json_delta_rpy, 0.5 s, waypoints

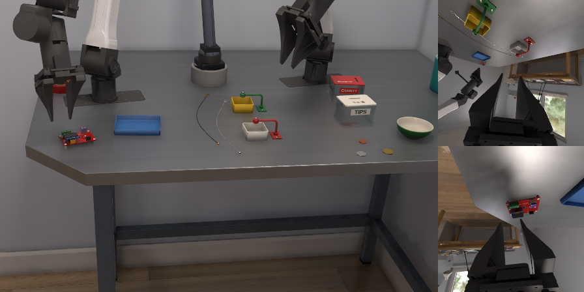R 263 -428 58, 50 3 -87, -13 99 -4, 36. L 280 97 148, 29 -69 -66, 92 38 0, 32. Camera 1465 -523 611, -83 32 -46, 33 94 5

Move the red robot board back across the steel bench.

{"right": {"position": {"x": -16.2, "y": 1.5, "z": 49.0}, "rotation": {"roll": 0.8, "pitch": 1.3, "yaw": 0.2}}, "left": {"rotation": {"roll": 0.0, "pitch": -0.1, "yaw": 0.0}}}
